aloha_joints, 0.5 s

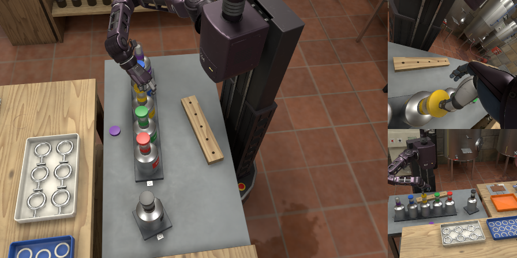R joints 67 60 -81 124 107 -68 -63, 316 -121 263, 0 0 -100, -49 87 0, 57, tips 13 5 105, 20 74 106, 5 75 106, -8 33 54, -18 33 50. Torso joints 778. Base. Camera 543 658 1250, -27 -45 -85, -89 45 4
[1.165, 1.056, -1.416, 2.172, 1.860, -1.188, -1.107, 0.71, 0.013, 0.005, 0.105, 0.020, 0.074, 0.106, 0.005, 0.075, 0.106, -0.008, 0.033, 0.054, -0.018, 0.033, 0.050, 0.778, 0.000, 0.000, 0.000]

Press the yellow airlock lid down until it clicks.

[1.121, 1.043, -1.435, 2.155, 1.822, -1.155, -1.125, 0.70, 0.012, 0.005, 0.105, 0.020, 0.074, 0.106, 0.005, 0.074, 0.106, -0.008, 0.033, 0.055, -0.018, 0.033, 0.049, 0.777, 0.000, 0.000, 0.000]
